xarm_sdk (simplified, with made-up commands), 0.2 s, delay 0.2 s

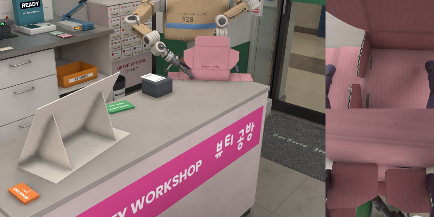R 483 -80 23, 6 80 -59, -100 5 -2, 126, tips 0 -74 145, 0 76 146. L 515 103 47, 67 -1 -74, -3 -100 -1, 126, tips 0 75 146, 0 -74 147. Base. Camera 2619 -376 775, -91 6 -41, 6 100 0
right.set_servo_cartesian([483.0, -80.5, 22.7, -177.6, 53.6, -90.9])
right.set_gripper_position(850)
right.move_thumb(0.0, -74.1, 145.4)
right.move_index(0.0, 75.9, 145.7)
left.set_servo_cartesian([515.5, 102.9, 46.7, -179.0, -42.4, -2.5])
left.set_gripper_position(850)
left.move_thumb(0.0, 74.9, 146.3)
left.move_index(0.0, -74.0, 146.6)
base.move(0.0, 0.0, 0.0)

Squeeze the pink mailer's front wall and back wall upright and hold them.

right.set_servo_cartesian([493.9, -91.5, 21.5, -178.2, 53.8, -87.2])
right.set_gripper_position(778)
right.move_thumb(0.0, -56.9, 149.4)
right.move_index(0.0, 47.1, 152.6)
left.set_servo_cartesian([505.4, 98.0, 46.3, -177.9, -32.1, -2.2])
left.move_thumb(0.0, 75.2, 145.6)
left.move_index(0.0, -74.3, 146.8)
base.move(0.0, 0.2, 0.0)
